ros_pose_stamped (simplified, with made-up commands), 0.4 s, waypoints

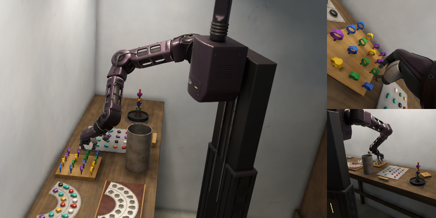R 490 -179 913, -7 -20 -98, 94 -35 0, 12, tips 13 22 105, 13 57 105, 5 36 62, -8 34 56, -18 33 50. Base. Camera 683 1199 1740, -32 -86 -41, -95 31 10
pose: {position: {x: 0.4899, y: -0.1792, z: 0.9125}, orientation: {x: 0.816, y: 0.568, z: -0.088, w: 0.061}}
gripper: {position: 0.0122}
thumb: {thumb_x: 0.0126, thumb_y: 0.0219, thumb_z: 0.1046}
index: {index_x: 0.0128, index_y: 0.0571, index_z: 0.1054}
middle: {middle_x: 0.0054, middle_y: 0.0362, middle_z: 0.0619}
ring: {ring_x: -0.0082, ring_y: 0.0341, ring_z: 0.0556}
little: {little_x: -0.0180, little_y: 0.0327, little_z: 0.0499}
base: {forward: 0.0000, left: 0.0000, turn_left: 0.000}

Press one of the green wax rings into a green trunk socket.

pose: {position: {x: 0.4909, y: -0.1792, z: 0.8961}, orientation: {x: 0.816, y: 0.569, z: -0.088, w: 0.061}}
gripper: {position: 0.0128}
thumb: {thumb_x: 0.0126, thumb_y: 0.0211, thumb_z: 0.1050}
index: {index_x: 0.0126, index_y: 0.0569, index_z: 0.1054}
middle: {middle_x: 0.0053, middle_y: 0.0366, middle_z: 0.0617}
ring: {ring_x: -0.0082, ring_y: 0.0341, ring_z: 0.0558}
little: {little_x: -0.0182, little_y: 0.0329, little_z: 0.0492}
base: {forward: -0.0002, left: -0.0001, turn_left: 0.000}
